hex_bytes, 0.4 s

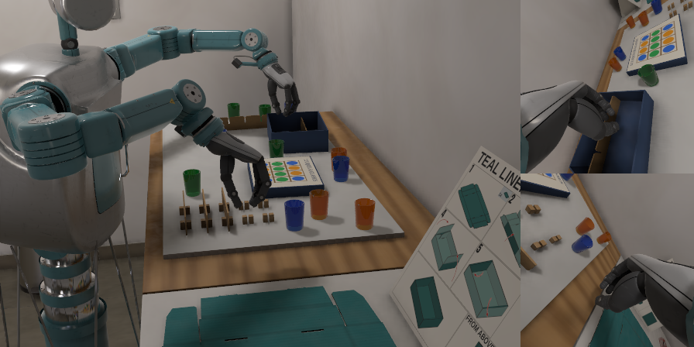R -45 487 1188, 5 96 -28, 98 0 19, 14, tips 15 32 125, 21 61 125, 4 61 125. L 49 497 1886, 3 100 -1, -76 2 65, 14, tips 15 -32 124, 21 -61 125, 4 -61 125. Base. Camera 613, -1 34 94, 100 3 0

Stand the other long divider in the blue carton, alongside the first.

7F37F28748077E9820DA18008008008008008008008008008EF9047FA7F4822B6FDBC800800800800800800800800800800800800
